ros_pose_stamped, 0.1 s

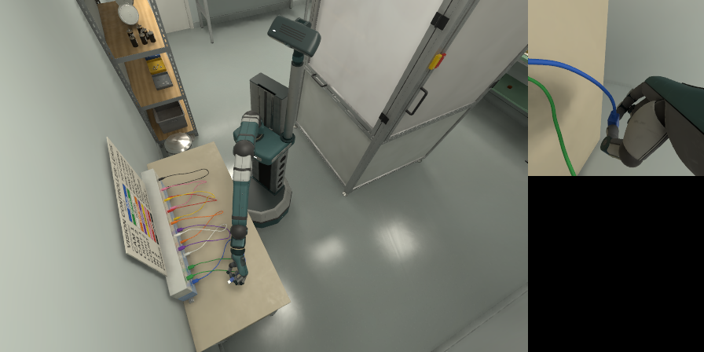R 708 483 99, 76 -8 -64, 11 99 0, 4, tips 18 33 106, 19 59 109, 7 45 63. Base. Camera 758 716 1283, -40 -36 -84, -67 74 1
pose: {position: {x: 0.7081, y: 0.4829, z: 0.0989}, orientation: {x: 0.048, y: 0.905, z: -0.024, w: 0.422}}
gripper: {position: 0.0043}
thumb: {thumb_x: 0.0181, thumb_y: 0.0329, thumb_z: 0.1063}
index: {index_x: 0.0187, index_y: 0.0593, index_z: 0.1088}
middle: {middle_x: 0.0066, middle_y: 0.0451, middle_z: 0.0629}
base: {forward: 0.0000, left: 0.0000, turn_left: 0.000}

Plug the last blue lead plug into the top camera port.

pose: {position: {x: 0.6917, y: 0.4732, z: 0.1361}, orientation: {x: 0.048, y: 0.907, z: -0.024, w: 0.419}}
gripper: {position: 0.0000}
thumb: {thumb_x: 0.0191, thumb_y: 0.0454, thumb_z: 0.1002}
index: {index_x: 0.0210, index_y: 0.0455, index_z: 0.1005}
middle: {middle_x: 0.0067, middle_y: 0.0449, middle_z: 0.0631}
